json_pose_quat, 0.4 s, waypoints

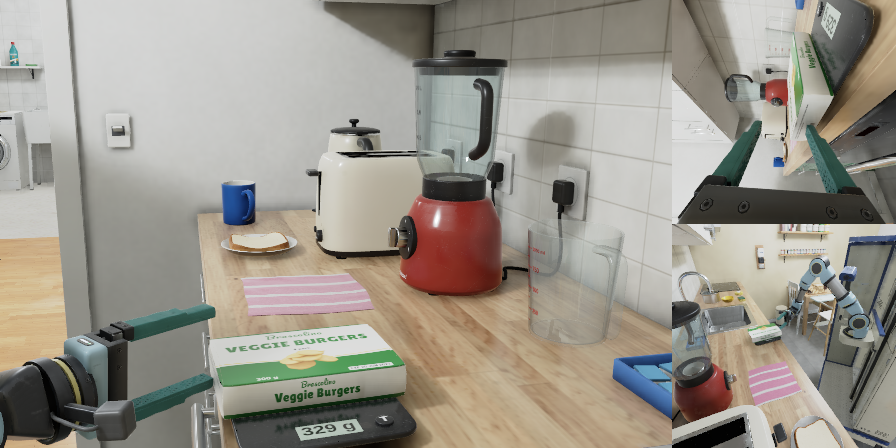R 337 -598 70, 99 -10 -5, -4 4 -100, 64. Camera -129 -1054 338, 83 52 -21, 54 -84 1
{"arm": {"position": [0.337, -0.598, 0.070], "rotation": [0.472, -0.474, 0.547, -0.504], "gripper": 0.064}}

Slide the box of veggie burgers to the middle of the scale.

{"arm": {"position": [0.306, -0.594, 0.077], "rotation": [0.472, -0.473, 0.547, -0.504], "gripper": 0.067}}
